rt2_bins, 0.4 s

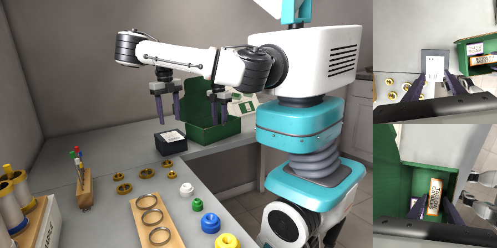R 459 -47 62, 0 1 -100, -100 6 0, 54. L 484 222 153, 0 0 -100, -7 -100 0, 64. Base. Camera -322 711 441, 77 -55 -32, -60 -79 -9

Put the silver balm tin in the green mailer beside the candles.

0 124 107 165 94 131 128 147 128 128 128 128 128 128 127 128 128 128
